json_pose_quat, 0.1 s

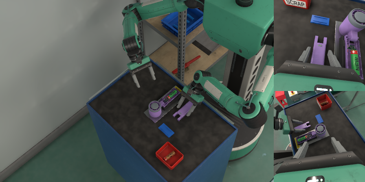R 536 -229 1135, 24 58 -78, 93 -38 0, 80. L 483 -26 980, 63 -8 -77, -14 -99 -1, 60. Camera 1341 544 2788, -37 -39 -84, -63 77 -8
{"right": {"position": [0.536, -0.229, 1.135], "rotation": [0.183, -0.784, -0.526, -0.275], "gripper": 0.080}, "left": {"position": [0.483, -0.026, 0.980], "rotation": [0.020, 0.939, -0.066, 0.336], "gripper": 0.060}}

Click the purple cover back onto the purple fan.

{"left": {"position": [0.483, -0.026, 0.979], "rotation": [0.024, 0.940, -0.065, 0.335], "gripper": 0.020}}
